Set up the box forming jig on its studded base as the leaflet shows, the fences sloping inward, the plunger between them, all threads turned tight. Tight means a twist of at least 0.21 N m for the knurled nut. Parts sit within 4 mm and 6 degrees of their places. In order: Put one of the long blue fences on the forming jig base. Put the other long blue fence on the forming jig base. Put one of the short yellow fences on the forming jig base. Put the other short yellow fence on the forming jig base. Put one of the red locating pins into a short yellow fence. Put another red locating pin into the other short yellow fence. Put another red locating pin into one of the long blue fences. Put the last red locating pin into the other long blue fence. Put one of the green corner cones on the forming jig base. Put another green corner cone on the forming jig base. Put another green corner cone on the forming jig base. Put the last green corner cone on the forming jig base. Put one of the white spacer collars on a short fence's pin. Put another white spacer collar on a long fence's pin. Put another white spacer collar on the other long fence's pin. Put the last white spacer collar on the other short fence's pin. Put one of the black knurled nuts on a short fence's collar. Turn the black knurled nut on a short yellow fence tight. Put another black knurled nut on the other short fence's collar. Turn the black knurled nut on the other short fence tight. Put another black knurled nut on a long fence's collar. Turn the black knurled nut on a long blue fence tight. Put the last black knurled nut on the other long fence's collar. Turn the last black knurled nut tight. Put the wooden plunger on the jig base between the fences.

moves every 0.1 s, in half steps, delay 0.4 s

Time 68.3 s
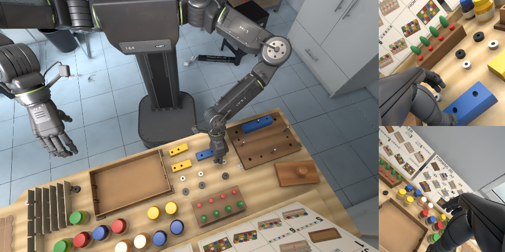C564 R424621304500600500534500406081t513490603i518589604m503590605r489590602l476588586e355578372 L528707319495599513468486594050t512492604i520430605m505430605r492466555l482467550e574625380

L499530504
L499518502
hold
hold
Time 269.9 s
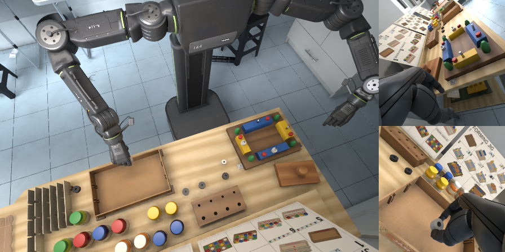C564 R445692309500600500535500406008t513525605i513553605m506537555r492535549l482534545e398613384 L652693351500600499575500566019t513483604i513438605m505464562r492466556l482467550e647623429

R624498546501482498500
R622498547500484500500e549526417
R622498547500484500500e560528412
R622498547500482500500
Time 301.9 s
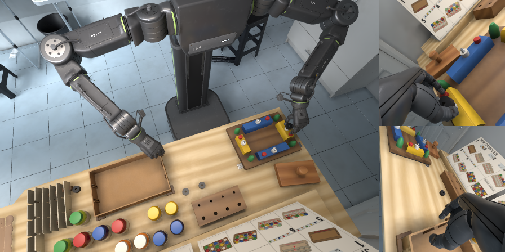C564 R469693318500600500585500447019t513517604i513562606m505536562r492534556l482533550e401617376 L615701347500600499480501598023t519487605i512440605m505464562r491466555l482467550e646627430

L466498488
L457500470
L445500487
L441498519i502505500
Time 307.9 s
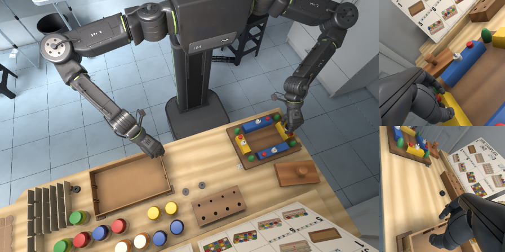C564 R469693318500600500585500447019t513517604i513562606m505536562r492534556l482533550e401617376 L609702344500600499480500598017t513482604i513441605m505464562r491467556l482467550e645628424

hold
hold
L502502499
hold
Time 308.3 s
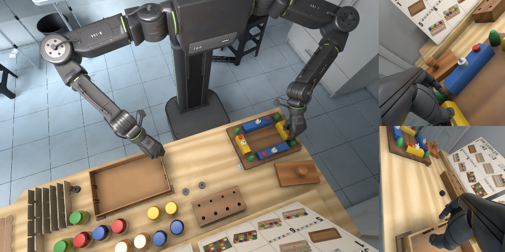C564 R469693318500600500585500447019t513517604i513562606m505536562r492534556l482533550e401617376 L609701340500600499480501598018t513482604i513440605m505464562r491467556l482467550e644628422

L501500502
hold
hold
L509498527
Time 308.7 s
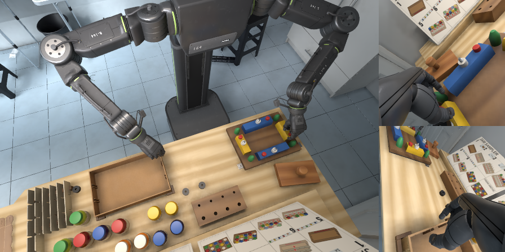C564 R469693318500600500585500447019t513517604i513562606m505536562r492534556l482533550e401617376 L610701340500600499480501598018t513482604i513440605m505464562r491467556l482467550e644629422

L520498546
L535500547
L549500529t498501500
L557500498t493502501
L555500482
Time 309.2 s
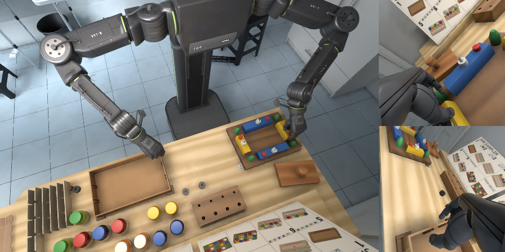C564 R469693318500600500585500447019t513517604i513562606m505536562r492534556l482533550e401617376 L610702341500600499480501598018t513482604i513440605m505464562r491467556l482467550e645628423

L527502508t489491499
L496500547t494489499
L470498551t499496499
L461496527t502499500
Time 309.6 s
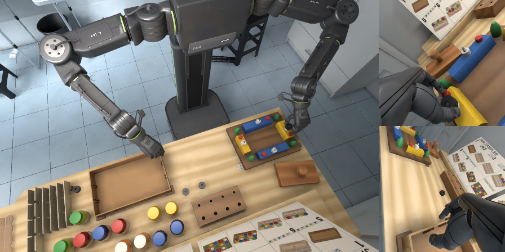C564 R469693318500600500585500447019t513517604i513562606m505536562r492534556l482533550e401617376 L616701347500600499480501598026t520490605i513440605m505464562r491467556l482467550e646627430

L458498505t503501500e496506478
L457500501e495506474
L452500515e498502486
L457500524i502506499e498504492
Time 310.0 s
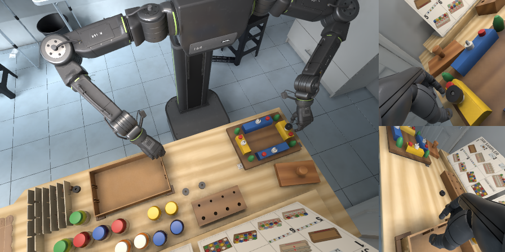C564 R470693318500600500585500447019t513517604i513562606m505536562r492534556l482533550e401617375 L618702351500600499480501598017t509481604i513440605m505464562r491467556l482467550e647626435

L478500493i502509499e496506478
L505500455i501509499
L527500452i500502500
L536500478i499499500
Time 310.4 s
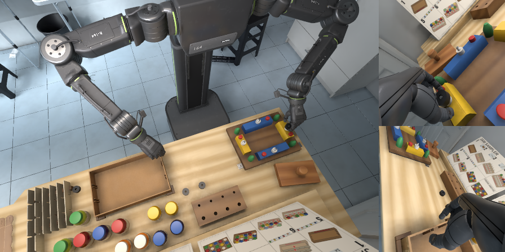C564 R470693317500600500585500447019t513517604i513562606m505536562r492534556l482533550e401617375 L611702352500600499480501598021t512482604i511433606m505464562r491467556l482467550e647627432

L541498500i499498500
L544496503
L548498487
L546498478t494495499
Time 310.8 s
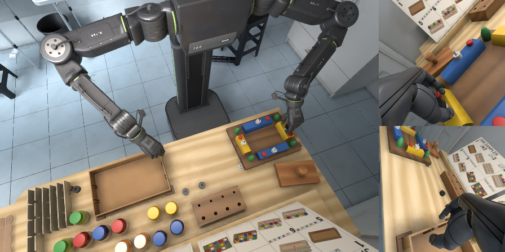C564 R469693318500600500585500447019t513517604i513562606m505536562r492534556l482533550e401617376 L610702347500600500480500598017t512482604i513442605m505464562r491467556l482467550e646628427

L525500510t493490499
L498500548t494485499
L474500552t499494499
L463496524t502500500
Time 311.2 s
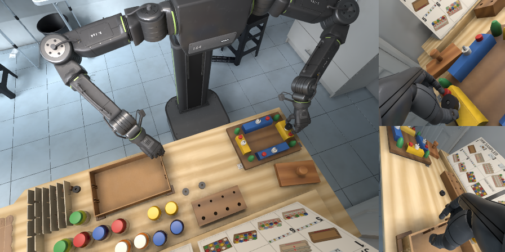C564 R469693318500600500585500447019t513517604i513562606m505536562r492534556l482533550e401617376 L616702347500600500480500598026t517490605i512440605m505464562r491467556l482467550e646626430

L457498503
L454500499t502502501
L453500516i501503500
L457498526i502506500
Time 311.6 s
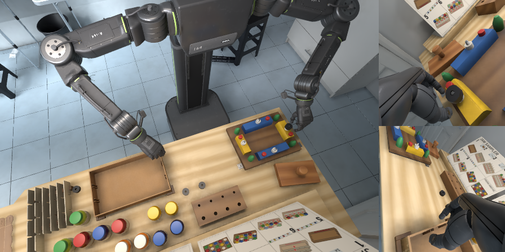C564 R470693318500600500585500447019t513517604i513562606m505536562r492534556l482533550e401617376 L618702351500600499480501598015t510479604i512440605m505464562r491467556l482467550e647626435

L478498493i502509500e498498476
L504498453i501509500e494496454
L529500451i500503500e495496466
L536500478i499499500
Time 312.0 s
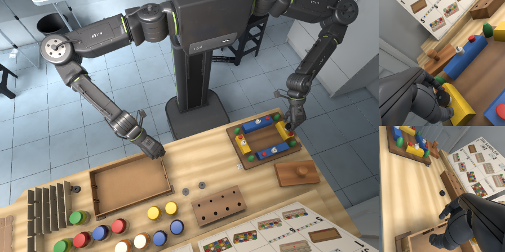C564 R470693317500600500585500447019t513517604i513562606m505536562r492534556l482533550e401617376 L611702351500600499480501598021t512481605i511433605m505464562r491467556l482467550e646628432

L541498500
L544496503i500498500
L548498487t495498499i500499500
L548500477t491496499
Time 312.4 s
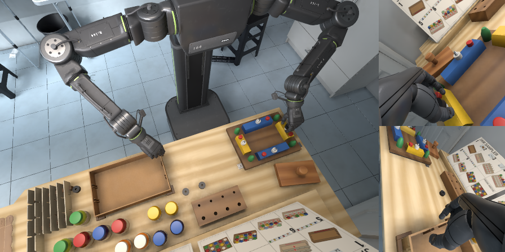C564 R469693318500600500585500447019t513517604i513562606m505536562r492534556l482533550e401617375 L610702347500600500480500598016t513482605i513442606m505464562r491467556l482467550e646628427

L533500502t486492499
L515500533t484484499
L489502536t481478498
L459502519t494490499
